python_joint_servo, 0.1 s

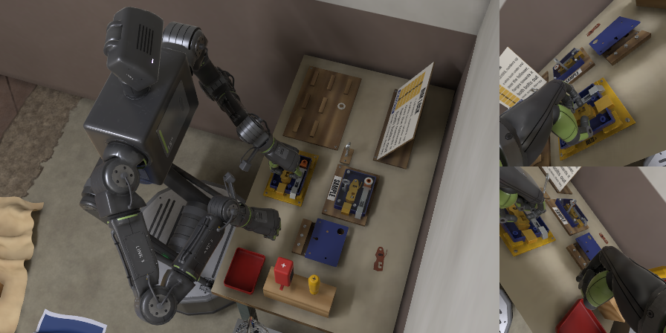R joints 50 49 -77 132 28 -73 59, 375 -106 91, 0 -1 -100, 91 41 -1, 0, tips 21 44 80, 18 47 124, 6 44 74, -10 40 66, -22 39 60. L joints 2 18 -37 127 -9 -87 39, 368 100 35, 3 1 -100, -100 2 -2, 11, tips 17 -27 106, 18 -63 107, 6 -44 66, -10 -42 60, -21 -40 53. Torso joints 443. Base. Camera 669 -725 1755, -22 42 -88, 94 33 -7
right.servo_j([0.868, 0.852, -1.347, 2.303, 0.483, -1.274, 1.027])
right.gripper.move(0.000)
right.move_thumb(0.021, 0.044, 0.080)
right.move_index(0.018, 0.047, 0.124)
right.move_middle(0.006, 0.044, 0.074)
right.move_ring(-0.010, 0.040, 0.066)
right.move_little(-0.022, 0.039, 0.060)
left.servo_j([0.028, 0.318, -0.649, 2.214, -0.161, -1.520, 0.684])
left.gripper.move(0.011)
left.move_thumb(0.017, -0.027, 0.106)
left.move_index(0.018, -0.063, 0.107)
left.move_middle(0.006, -0.044, 0.066)
left.move_ring(-0.010, -0.042, 0.060)
left.move_little(-0.021, -0.040, 0.053)
torso.move(0.443)
base.move(0.000, 0.000, 0.000)

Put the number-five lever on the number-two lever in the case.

right.move_index(0.018, 0.048, 0.125)
right.move_ring(-0.010, 0.040, 0.067)
left.servo_j([0.028, 0.318, -0.648, 2.215, -0.160, -1.520, 0.684])
left.gripper.move(0.009)
left.move_thumb(0.017, -0.028, 0.105)
left.move_index(0.019, -0.060, 0.106)
left.move_middle(0.006, -0.044, 0.067)
left.move_little(-0.021, -0.041, 0.054)
